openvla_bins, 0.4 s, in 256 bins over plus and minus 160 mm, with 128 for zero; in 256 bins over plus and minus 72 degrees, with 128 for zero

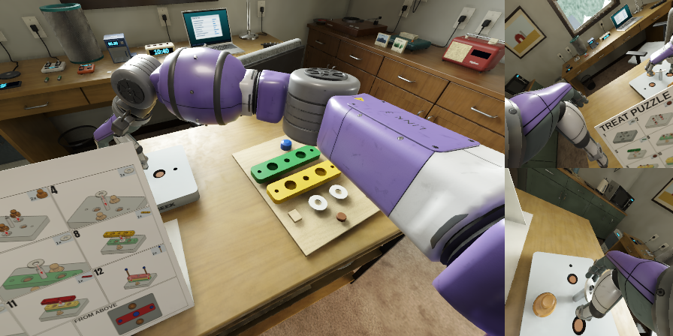R -291 -13 495, 0 70 71, -98 -14 14, 58, tips 15 10 125, 23 83 126, 6 84 125, -10 40 66. L -512 34 98, 0 70 71, 46 63 -62, 96, tips 15 12 123, 21 -106 124, 4 -106 125, -13 -107 122. Base. Head -27 45. Camera 441, 0 -70 -71

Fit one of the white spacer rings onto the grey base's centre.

128 121 121 128 128 128 153 128 128 128 128 128 128 128 128 128 128 128 128 128 128 128 128 128 128 255 128 128 128 128 128 128 128 128 128 128 128 128 128 128 128 128 128
